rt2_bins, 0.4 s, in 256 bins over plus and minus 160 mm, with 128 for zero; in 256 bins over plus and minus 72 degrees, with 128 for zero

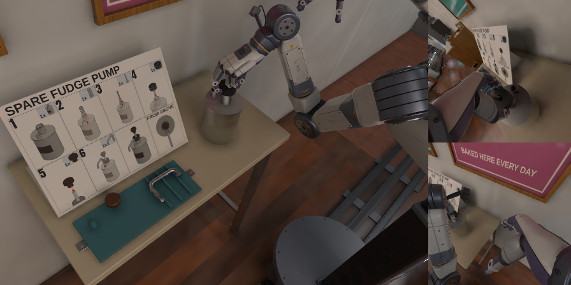R 476 149 356, -33 32 -89, 80 60 -8, 96, tips 15 -12 123, 21 106 124, 4 106 125, -13 107 122, -28 104 102. L 384 446 203, 0 0 -100, 5 -100 0, 42, tips 15 -18 124, 24 -75 125, 6 -75 125, -10 -42 56, -22 -41 51. Base. Camera -247 801 796, 57 -31 -76, -34 -93 13

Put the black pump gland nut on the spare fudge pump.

0 128 128 128 128 128 128 0 128 128 128 128 128 128 128 128 128 128 128 128 128 128 128 128 128 126 128 129 89 182 128 128 128 128 128 128 128 128 128 128 128 128 128 128 128 128 128 128
